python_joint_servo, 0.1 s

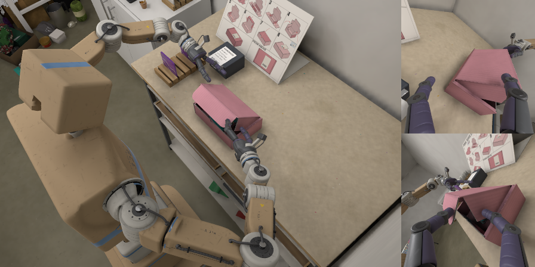R joints 79 59 -105 108 6 15 -149, 463 -127 986, 40 89 -22, 52 -41 -75, 54, tips 0 -36 146, 0 35 147. L joints 89 27 -112 50 -6 59 -158, 568 114 973, 8 -91 -42, -76 -33 56, 126, tips 0 74 146, 0 -73 146. Torso joints 471. Base. Camera 60 -624 1968, 25 48 -84, 79 -60 -11
right.servo_j([1.385, 1.037, -1.834, 1.893, 0.097, 0.259, -2.594])
right.gripper.move(0.054)
right.move_thumb(0.000, -0.036, 0.146)
right.move_index(0.000, 0.035, 0.147)
left.servo_j([1.558, 0.471, -1.960, 0.868, -0.112, 1.027, -2.752])
left.gripper.move(0.126)
left.move_thumb(0.000, 0.074, 0.146)
left.move_index(0.000, -0.073, 0.146)
torso.move(0.471)
base.move(0.000, 0.000, 0.000)

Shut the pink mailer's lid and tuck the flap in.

right.servo_j([1.388, 1.038, -1.835, 1.894, 0.092, 0.257, -2.595])
right.gripper.move(0.051)
right.move_thumb(0.000, -0.033, 0.146)
left.servo_j([1.554, 0.507, -1.925, 1.065, -0.132, 0.791, -2.641])
